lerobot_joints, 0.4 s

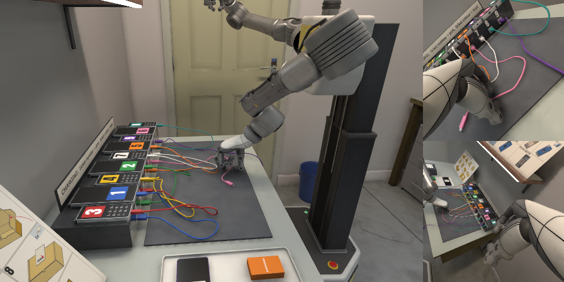R joints 80 68 -27 102 -72 93 -160, 478 -169 519, -13 12 -98, 72 69 -1, 12, tips 16 31 122, 18 71 124, 7 47 80, -11 44 71. L joints 66 82 -101 133 -165 48 -87, 444 308 11, 5 -1 -100, -99 16 -5, 10, tips 17 -33 122, 18 -70 123, 7 -47 78, -11 -45 69. Torso joints 771. Base. Camera 516 1117 487, -1 -91 -41, -100 1 0
{"right_j1.pos": 80.4, "right_j2.pos": 67.9, "right_j3.pos": -27.2, "right_j4.pos": 101.7, "right_j5.pos": -72.1, "right_j6.pos": 93.0, "right_j7.pos": -160.1, "right_grip.pos": 12, "right_thumb_x.pos": 16.4, "right_thumb_y.pos": 30.8, "right_thumb_z.pos": 122.2, "right_index_x.pos": 17.9, "right_index_y.pos": 71.4, "right_index_z.pos": 123.9, "right_middle_x.pos": 7.1, "right_middle_y.pos": 47.3, "right_middle_z.pos": 80.0, "right_ring_x.pos": -10.7, "right_ring_y.pos": 43.7, "right_ring_z.pos": 70.8, "left_j1.pos": 66.3, "left_j2.pos": 82.1, "left_j3.pos": -101.5, "left_j4.pos": 133.2, "left_j5.pos": -164.6, "left_j6.pos": 48.5, "left_j7.pos": -86.8, "left_grip.pos": 9, "left_thumb_x.pos": 16.7, "left_thumb_y.pos": -32.5, "left_thumb_z.pos": 122.0, "left_index_x.pos": 18.0, "left_index_y.pos": -69.7, "left_index_z.pos": 123.4, "left_middle_x.pos": 7.2, "left_middle_y.pos": -47.4, "left_middle_z.pos": 78.1, "left_ring_x.pos": -10.6, "left_ring_y.pos": -44.6, "left_ring_z.pos": 69.1, "t1.pos": 770.6, "forward.pos": 0.0, "left.pos": 0.0, "turn_left.pos": 0.0}

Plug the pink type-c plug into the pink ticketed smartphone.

{"right_j1.pos": 80.4, "right_j2.pos": 67.9, "right_j3.pos": -27.2, "right_j4.pos": 101.7, "right_j5.pos": -72.1, "right_j6.pos": 93.0, "right_j7.pos": -160.1, "right_grip.pos": 11, "right_thumb_x.pos": 16.5, "right_thumb_y.pos": 30.1, "right_thumb_z.pos": 122.2, "right_index_x.pos": 17.9, "right_index_y.pos": 71.3, "right_index_z.pos": 123.8, "right_middle_x.pos": 7.1, "right_middle_y.pos": 47.0, "right_middle_z.pos": 79.6, "right_ring_x.pos": -10.8, "right_ring_y.pos": 43.9, "right_ring_z.pos": 70.6, "left_j1.pos": 66.9, "left_j2.pos": 82.5, "left_j3.pos": -101.4, "left_j4.pos": 133.6, "left_j5.pos": -163.8, "left_j6.pos": 48.6, "left_j7.pos": -87.2, "left_grip.pos": 11, "left_thumb_x.pos": 16.6, "left_thumb_y.pos": -29.8, "left_thumb_z.pos": 122.3, "left_index_x.pos": 18.0, "left_index_y.pos": -70.7, "left_index_z.pos": 123.4, "left_middle_x.pos": 7.2, "left_middle_y.pos": -46.6, "left_middle_z.pos": 80.0, "left_ring_x.pos": -10.6, "left_ring_y.pos": -43.5, "left_ring_z.pos": 71.0, "t1.pos": 770.7, "forward.pos": 0.0, "left.pos": 0.0, "turn_left.pos": 0.0}
